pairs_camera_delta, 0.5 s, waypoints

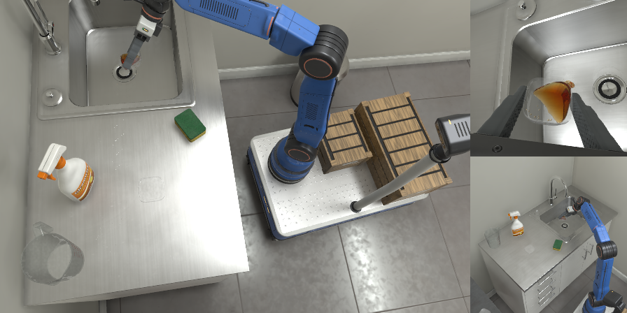R -345 -322 1220, -54 61 58, -3 -70 71, 70. Camera 2037, 9 -34 -93

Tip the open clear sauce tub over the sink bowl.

position x=+0 y=-4 z=+6 rotation rx=-11.9 ry=+14.6 rz=+13.6 grip=-3
